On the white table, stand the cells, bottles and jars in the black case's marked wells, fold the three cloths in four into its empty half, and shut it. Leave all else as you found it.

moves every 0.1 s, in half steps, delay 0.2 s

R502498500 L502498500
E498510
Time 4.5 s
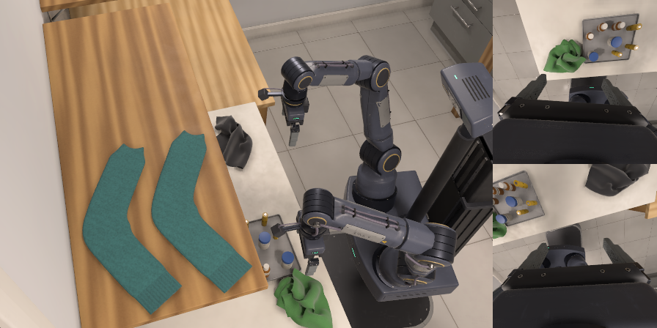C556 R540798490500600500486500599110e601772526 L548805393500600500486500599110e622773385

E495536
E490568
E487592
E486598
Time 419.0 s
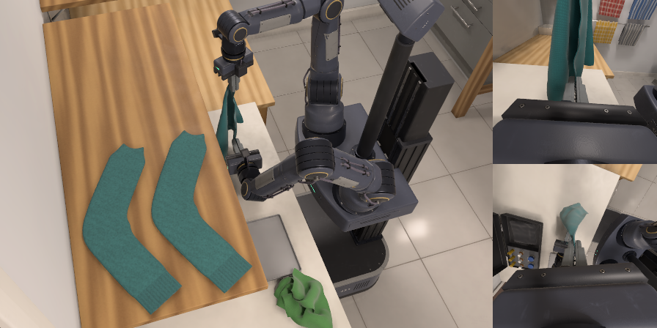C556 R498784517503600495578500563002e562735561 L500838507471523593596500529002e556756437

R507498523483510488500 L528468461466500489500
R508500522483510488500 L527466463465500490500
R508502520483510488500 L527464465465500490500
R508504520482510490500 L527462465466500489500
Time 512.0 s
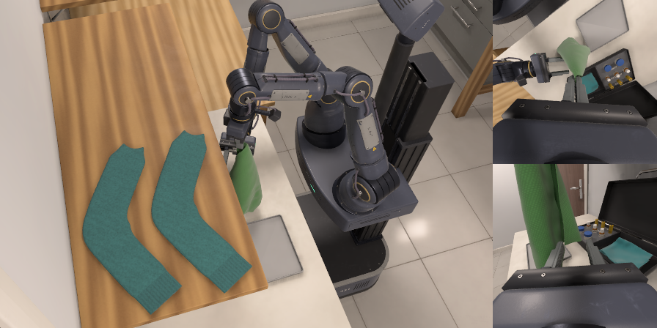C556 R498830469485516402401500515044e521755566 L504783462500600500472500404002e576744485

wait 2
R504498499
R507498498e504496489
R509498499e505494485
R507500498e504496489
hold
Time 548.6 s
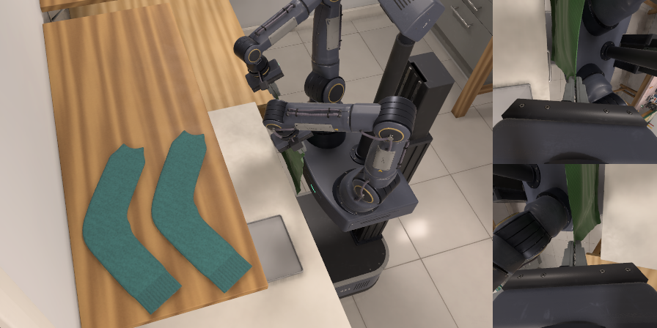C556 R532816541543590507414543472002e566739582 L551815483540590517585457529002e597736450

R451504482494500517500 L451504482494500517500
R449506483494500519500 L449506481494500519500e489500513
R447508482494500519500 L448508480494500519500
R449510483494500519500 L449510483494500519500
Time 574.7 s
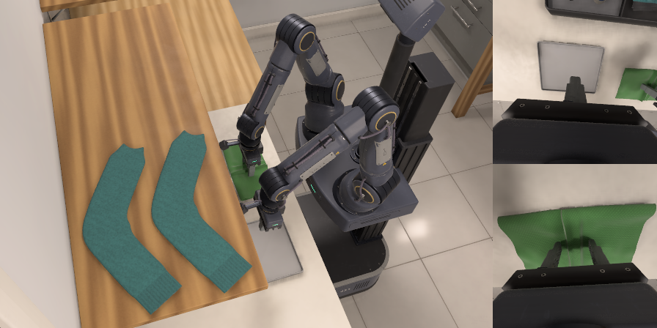C556 R511867500500600500468500595046e541744535 L522833424492600498468499595000e587737459

hold
R501506503500500500492
hold
hold
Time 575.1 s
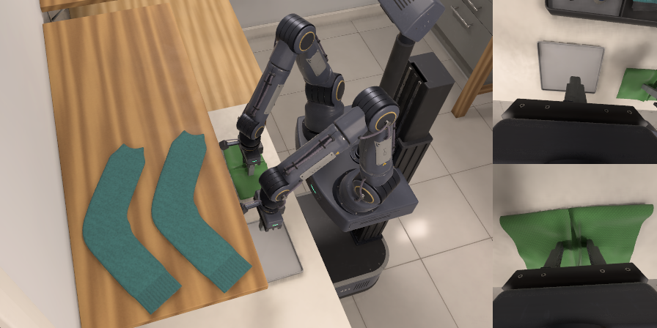C556 R511867501500600500468500595038e541744535 L522833424492600498468499595000e587737459

R502504501
R502504501500500500490
R504506501500500500490
hold
R503504503
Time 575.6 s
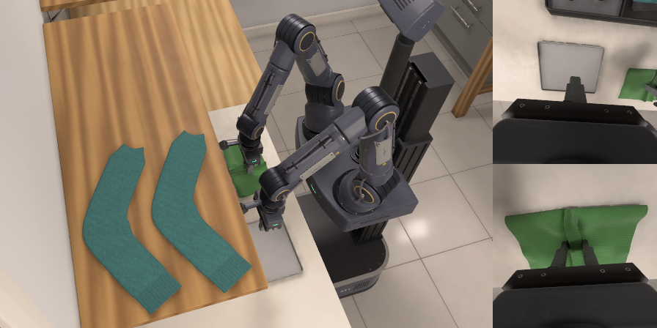C556 R511867500500600500468500595029e541744534 L522833424492600498468499595000e587737459

R503504503500500500493
hold
R502506501500500500490
R502506501500500500490
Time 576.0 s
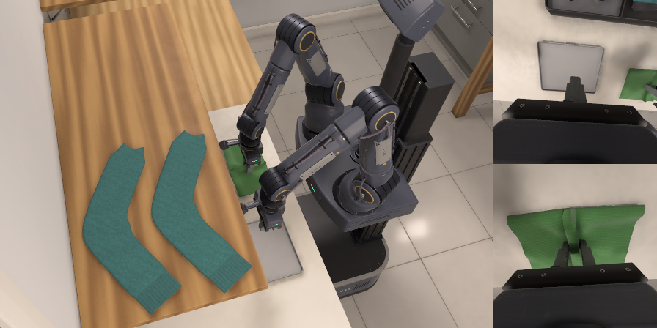C556 R511867500500600500468500595022e542744535 L522833424492600498468499595000e587737459

R502506501500500500493
R502504501500500500493
R502504501500500500493
hold
hold
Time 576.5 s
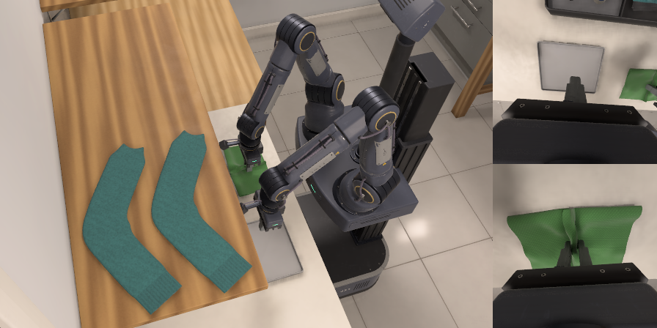C556 R511867501500600500468500595006e542744534 L522833424492600498468499595000e587737459

hold
hold
R502506501
hold
hold
hold
R504504501
hold
hold
hold
hold
R501506503
hold
hold
R502504501
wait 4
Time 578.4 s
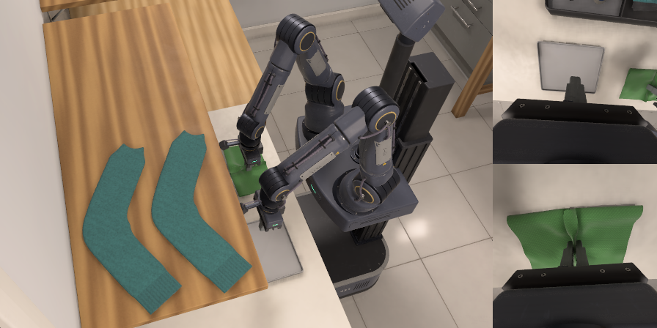C556 R511867500500600500468500595005e542744534 L522833424492600498468499595000e587737459

hold
R504506501
hold
hold
R501504503
hold
hold
hold
R502506501
hold
hold
hold
R504504501
hold
hold
hold
hold
hold
R501506503
hold
hold
R502504501
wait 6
R501506503
hold
hold
R502502501
R502504501
hold
R503502503
hold
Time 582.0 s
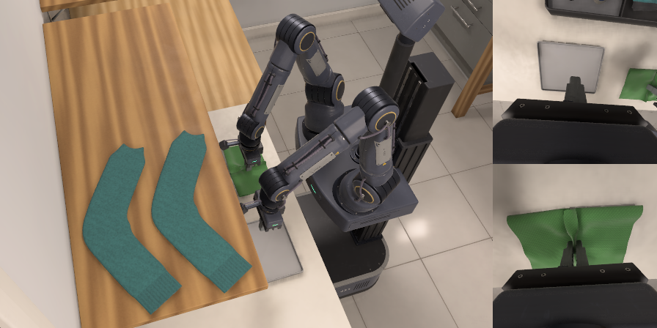C556 R511867501500600500468500595005e542744534 L522833424492600498468499595000e587737459

R502500501
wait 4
R501494503
R501486503
R502478501
R502472501
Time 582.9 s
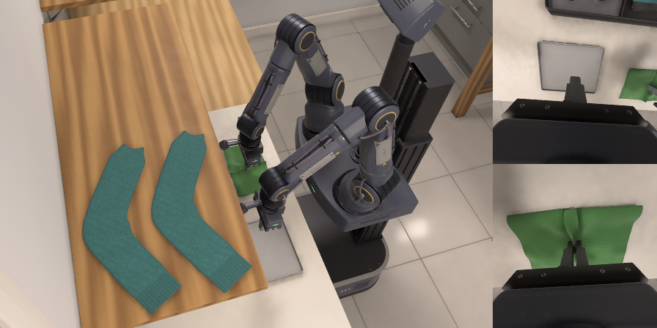C556 R511866501500600500468500595005e542743535 L522833424492600498468499595000e587737459

R502470501
R502470501
R502470501
R500470500
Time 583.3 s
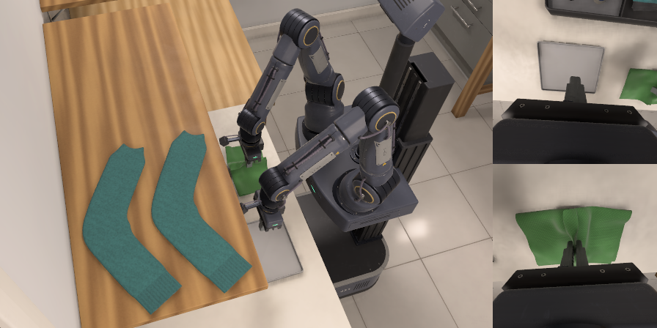C556 R512860501500600500468500595005e545741539 L522833424492600498468499595000e587737459

R500474500
R501482503
R502490501
hold
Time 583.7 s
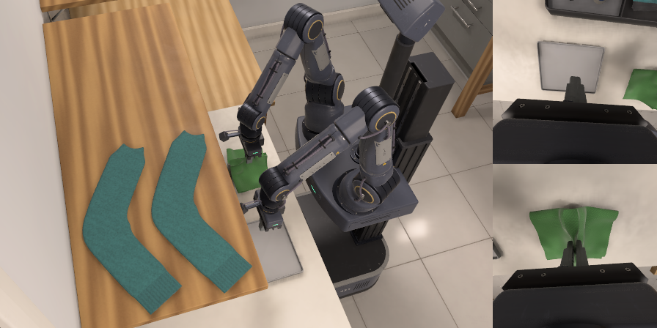C556 R511854501500600500468500595005e548740543 L522833424492600498468499595000e587737459

R502500501
hold
hold
hold
hold
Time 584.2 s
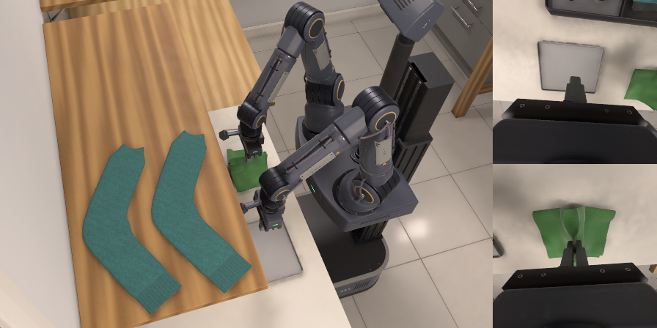C556 R511854501500600500468500595005e548740543 L522833424492600498468499595000e587737459

R501500503
hold
hold
R502498501
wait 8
R502494501
R502486501498498499500
R500480500
R500474500500496500500
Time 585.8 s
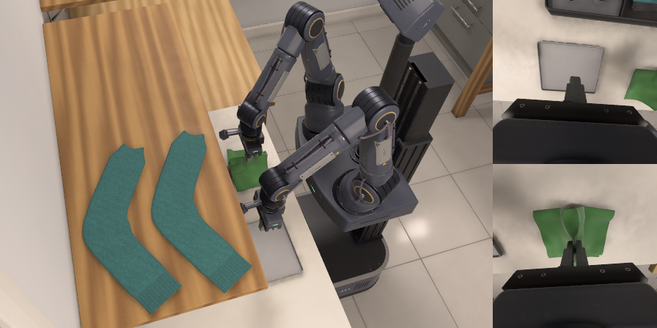C556 R512853501500600500467500594005e548739544 L522833424492600498468499595000e587737459

R500466500
R500460500500496500500
R500456500500494500500
R500454500500492500500
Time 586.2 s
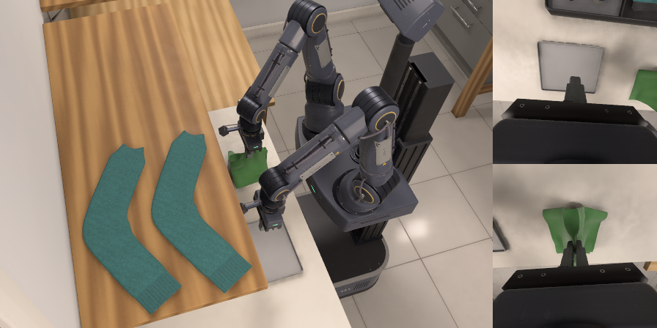C556 R511846501500600500465500594005e550738548 L522833424492600498468499595000e587737459

R499456497500492500500
R496462492500490500500
R492474487499484502500
R489484482499476502500
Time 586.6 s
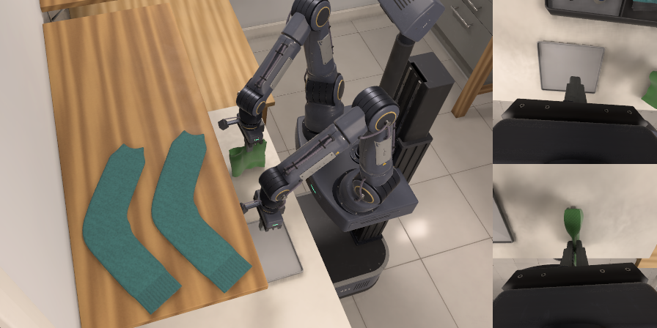C556 R511837500500600499459501591005e553737552 L522833424492600498468499595000e587737459

R486488478501474503500
R485490476501474503500
R485490476499474502500
R484490478499474502500
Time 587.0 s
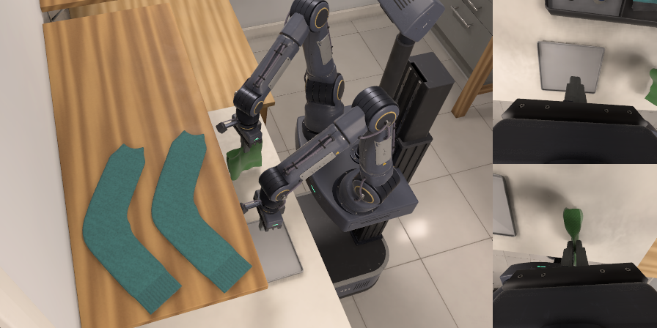C556 R507834495499600500443499582005e551738550 L522833424492600498468499595000e587737459

R484490478499474502500
R487492477499474502500
R487490477499474502500
R487490477499474502500
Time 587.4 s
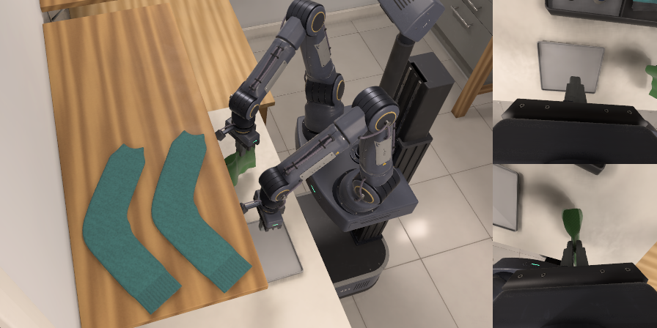C556 R504832490498600499427499569005e548739547 L522833424492600498468499595000e587737459

R484492478499474502500
R486492478499474502500
R488494479501474503500
R488498479501472503500
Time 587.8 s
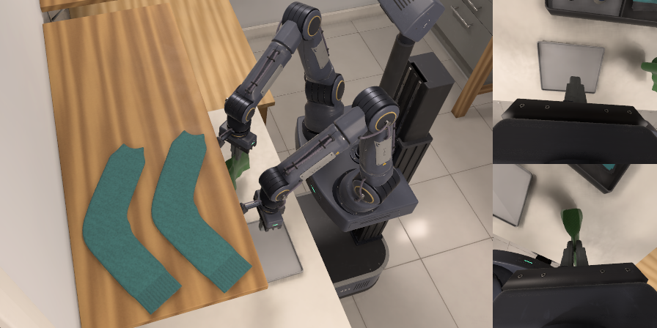C556 R500830485497600498415498553005e545741544 L522833424492600498468499595000e587737459

R486500478499474502500
R487500481499474502500
R489500482501474503500
R489500482502474501500
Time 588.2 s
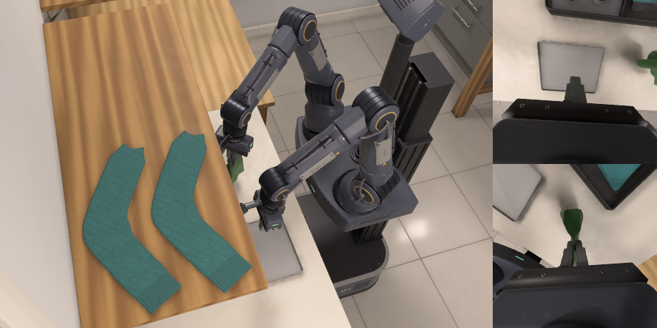C556 R497830480496600498406497535005e542743540 L522833424492600498468499595000e587737459

R487500481502474501500
R488500479499474502500
R490500480499474502500
R489500482501474503500
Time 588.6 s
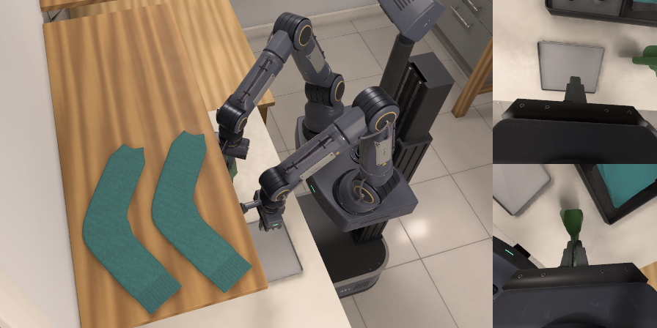C556 R494831475496600498401496516005e539745537 L522833424492600498468499595000e587737459

R487500481501474503500
R488500479499474502500
R488500479499474502500
R487500481501474503500
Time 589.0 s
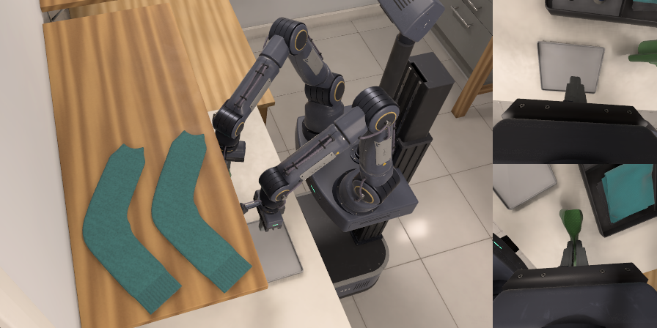C556 R492831471495600498400495496005e536747534 L522833424492600498468499595000e587737459

R491502482501476503500
R491500484499478502500
R492500487499482502500
R495500490502484501500
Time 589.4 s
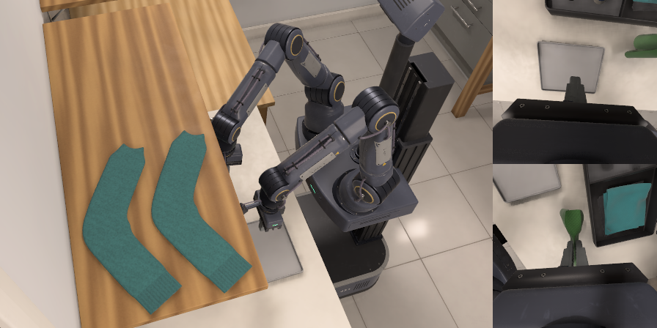C556 R489831467494600497403493478005e533750531 L522833424492600498468499595000e587737459

R496498492500488500500
R497498495500492500500
hold
hold
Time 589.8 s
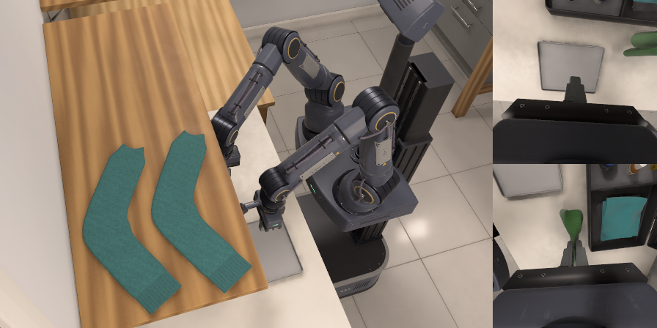C556 R488831465494600498405493469005e531751530 L522833424492600498468499595000e587737459

hold
hold
hold
hold
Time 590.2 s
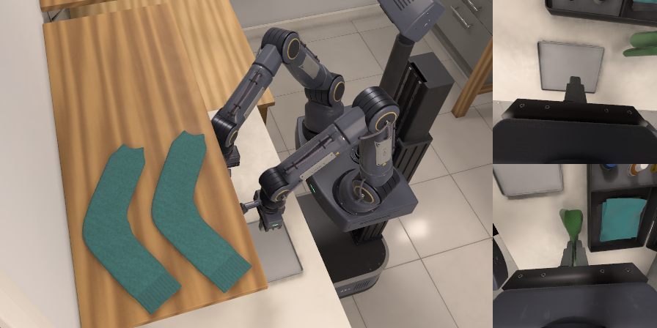C556 R488831464494600498405493468005e531751530 L522833424492600498468499595000e587737459

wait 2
R496502499
R491506497
R487510496
R483512494
R480516491
R476518490
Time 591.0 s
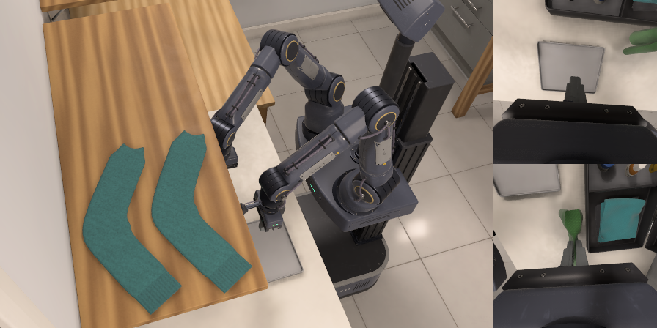C556 R485833463494600498405494468005e529753528 L522833424492600498468499595000e587737459

R476520490
R475518492
R473518491
R473518491
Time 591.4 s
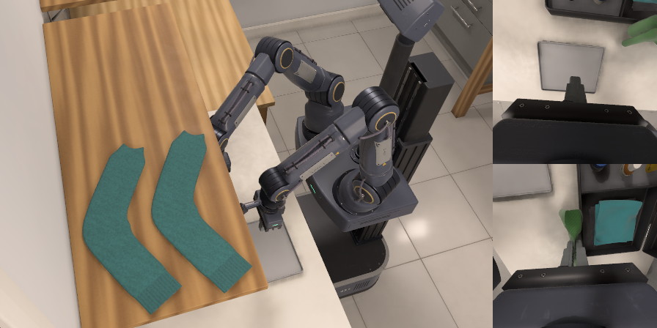C556 R480837461494600498405494468005e526758524 L522833424492600498468499595000e587737459

R473518491
R473518493
R473518493
R473518491499500502500
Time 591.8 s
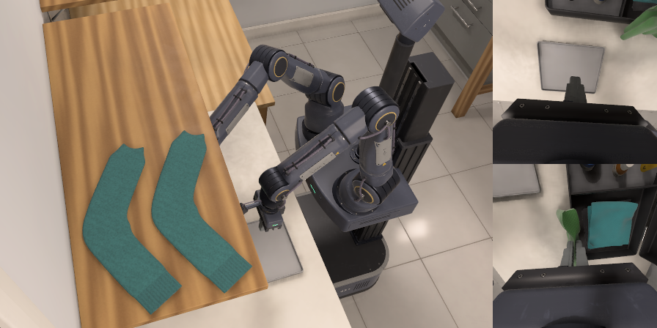C556 R474842459494600498405494468005e522763521 L522833424492600498468499595000e587737459

R473516491499500504500
R471514492499500504500
R469512492498500506500
R470512490498500506500
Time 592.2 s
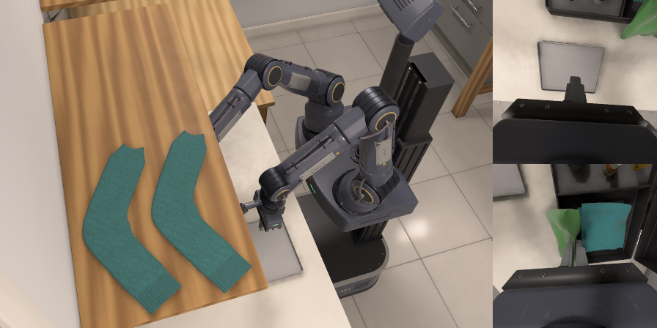C556 R467846457493600497405492468005e519768517 L522833424492600498468499595000e587737459

R470510490498500506500
R469510492498500506500
R469512492496500505500
R470512490496500505500
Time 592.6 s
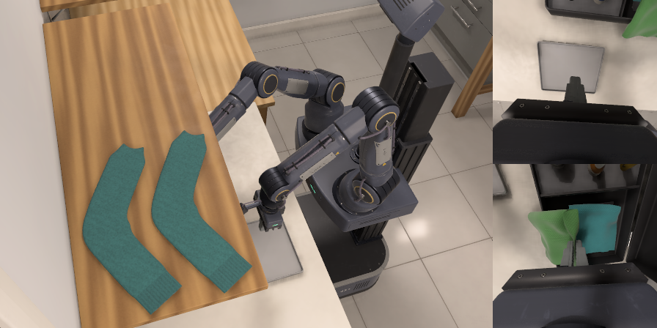C556 R460849454489599496406489468005e516774514 L522833424492600498468499595000e587737459

R472514490496500505500
R472514490496500507500
R469514492
R470514490496498505500
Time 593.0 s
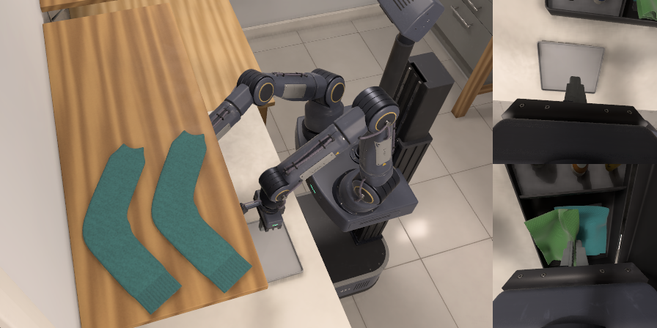C556 R453852452486599494406485469005e514780512 L522833424492600498468499595000e587737459

R473514491
R475514494
R479512493
R481510494499500502500
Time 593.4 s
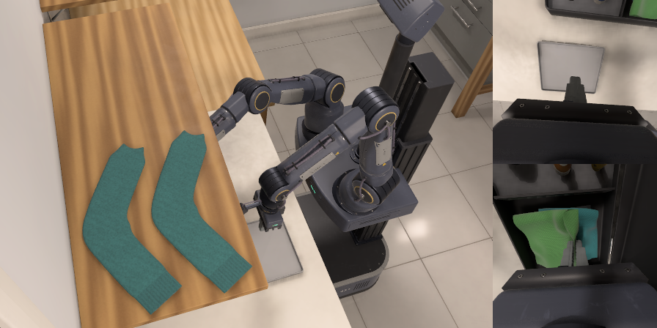C556 R447855450483598492407482468005e511788509 L522833424492600498468499595000e587737459

R486508497
R492504499
R497500501
hold
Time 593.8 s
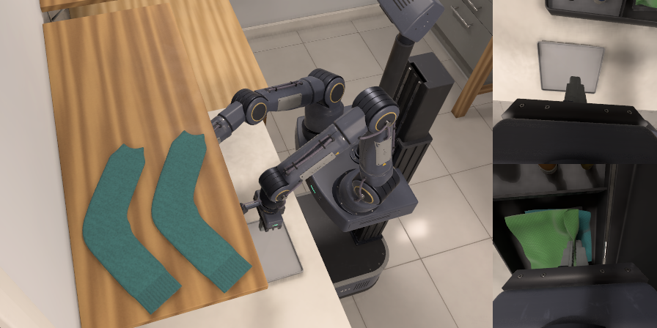C556 R443858449483598492407481468005e510795507 L522834424492600498468499595000e588737459

hold
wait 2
R502498501500500500509
R502498501500500500517
R502496501
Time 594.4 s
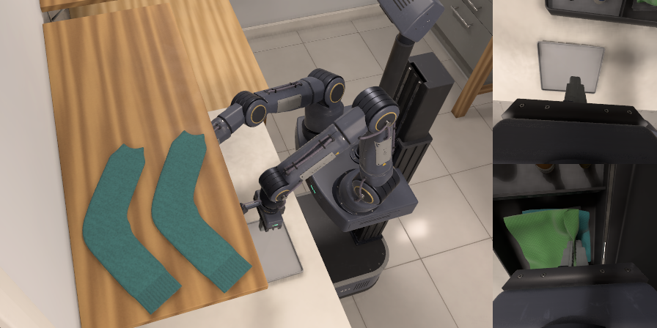C556 R442858448483598492407481468005e510795507 L522833424492600498468499595000e587737459

hold
hold
hold
hold
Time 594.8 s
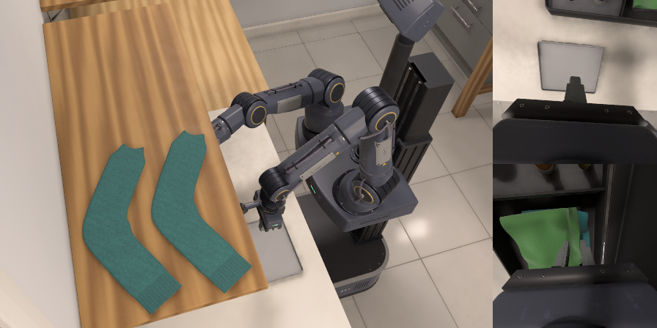C556 R442857448483598492407481468022e510796506 L522833424492600498468499595000e587737459

hold
hold
R503496505
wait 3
R502500501
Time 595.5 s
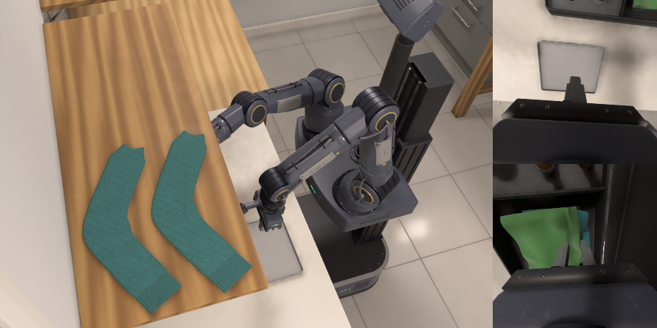C556 R442857449483598492407481468022e510795507 L522833424492600498468499595000e587737459

R503498499497500501500
R501498496495500503500
R498496493492500504500
R498498489491498503500
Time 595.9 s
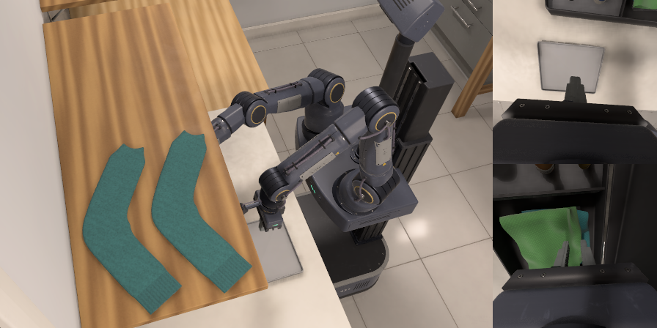C556 R442857448482598491407480469022e510794507 L522834424492600498468499595000e587737459

R497498484486496504500
R499498478483496507500
R498496474484496509500
R497496472484496509500
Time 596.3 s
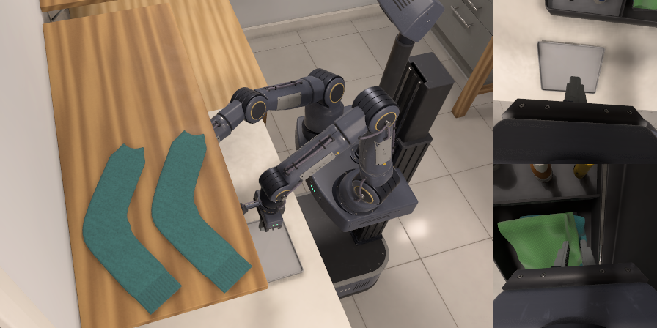C556 R441857445480596482408475469022e510791510 L522834424492600498468499595000e587737459

R492498472484496509500
R490494473486498510500
R492484480491498508500
R495476490494498504500
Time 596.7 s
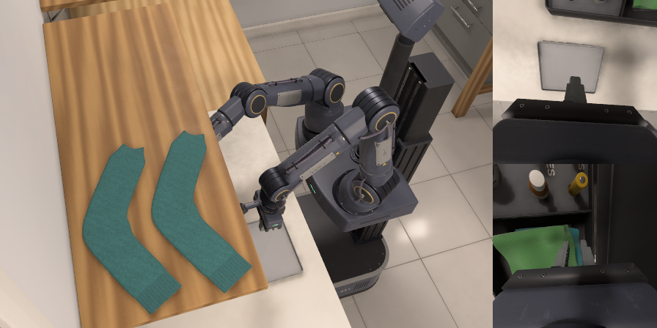C556 R440857439474592471411465470022e510789511 L522834424492600498468499595000e587737459

R501468504
R506464513500500500500
R511462516503502499500
R513464517503502497500
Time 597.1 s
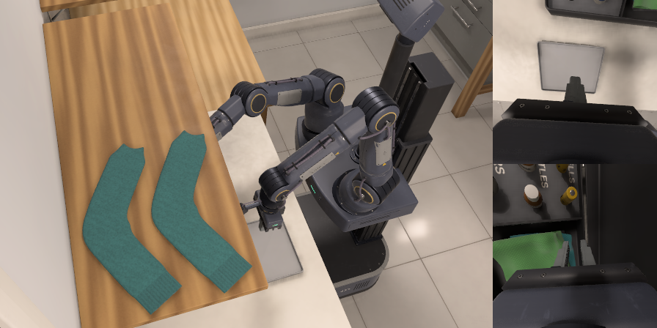C556 R439851437471590468413462471022e510786512 L522834424492600498468499595000e587737459

R513464517503500497500
R513466519503500497500
R514466520501502496500
R516470522502502494500
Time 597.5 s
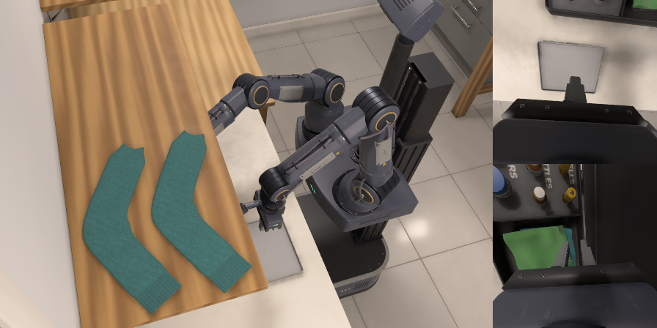C556 R441844440473591470412464470022e512780514 L522834424492600498468499595000e587737459

R518476529504506495500
R518482535506510494500
R520484536506512494500
R520486536506512494500
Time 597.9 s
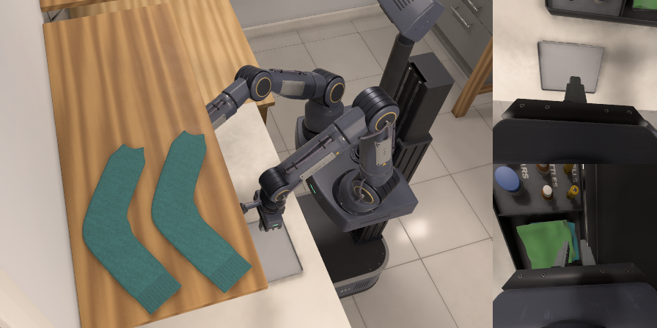C556 R444838446475593473409468473022e514774518 L522834424492600498468499595000e587737459

R519486538506512494500
R519486538506512494500
R520486536504512493500
R520486536504514493500
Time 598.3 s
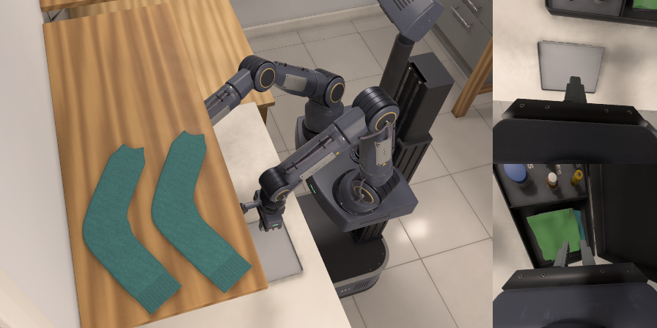C556 R448836454477595479406473480022e516768522 L522833424492600498468499595000e587737459

R519486538506514494500
R519486538506512494500
R520486536506512494500
R520486536506512494500
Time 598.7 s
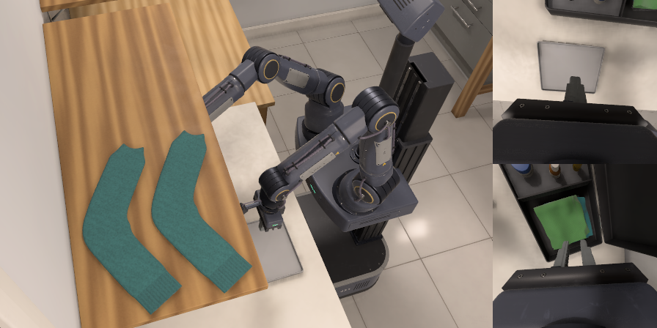C556 R452833461480597485403478488022e519763525 L522833424492600498468499595000e587737459

R521486539506512494500
R519486538504512493500
R517486531504510493500
R514490526506508496500
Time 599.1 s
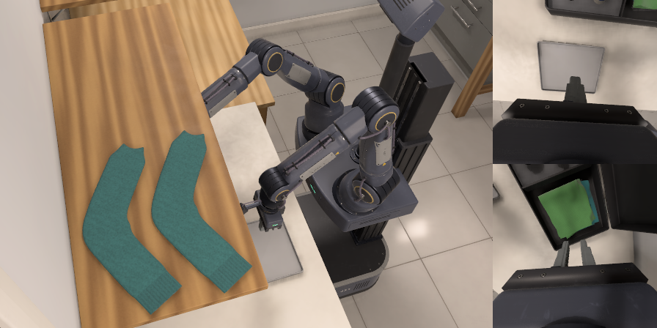C556 R456830469484598491401483497022e521759529 L522833424492600498468499595000e587737459

R510492520503506497500
R508494515503506497500
R506496508
R504498501500500500500
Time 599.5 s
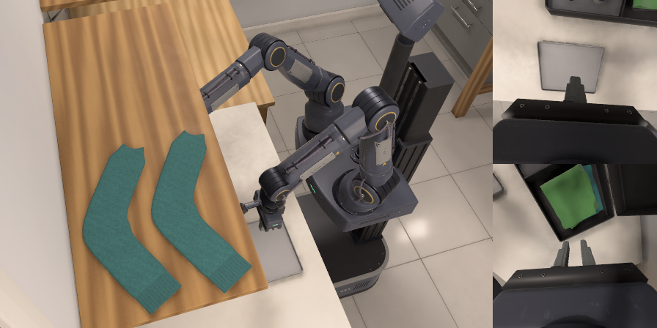C556 R458828474487599494401487502022e522758531 L522833424492600498468499595000e587737459

hold
hold
R504498506500502500500 L496496501497502501500
R505498510 L489492501497506503510
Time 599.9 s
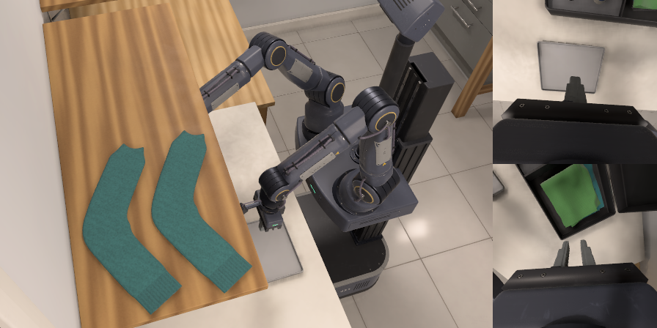C556 R459828474487599495401487503022e523757531 L522833424492600498468499595000e587737459

R506496515499504497500 L485488501496510505506
R509496518499506497503 L478484501494514506508
R511498523499508497500 L470482501491518508500
R513498525499510497505 L464478501489520509500
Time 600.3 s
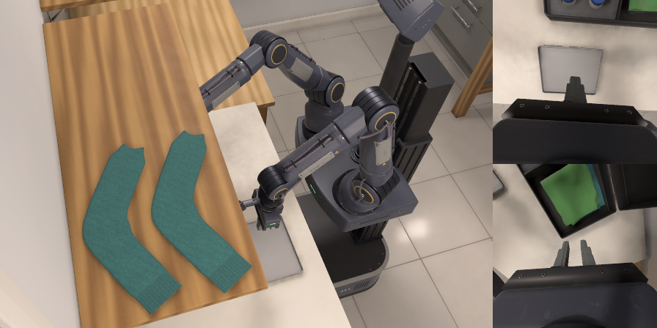C556 R459828477488599495401488505022e523756533 L519832424489599496473501596001e588737459

R513496532499512496500 L458474499487522513500
R516494535497512495508 L451470501487526515511
R517494537497512495500 L449470500485528514500
R517496537499512496503 L449470500485528512504
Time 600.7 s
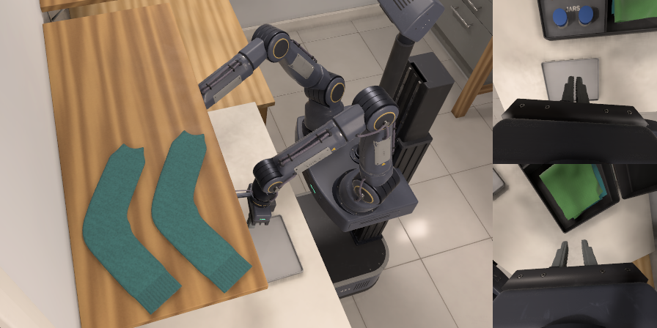C556 R462828482490599495401491513030e525753538 L511827424480598490488508599012e587737459

R517496537499512496500 L449470500485528512500
R518496535497514495503 L449470500487528515503
R518496535497514495500e515486518 L449470500487528515500
R516496535499512496503 L451470501485526514504
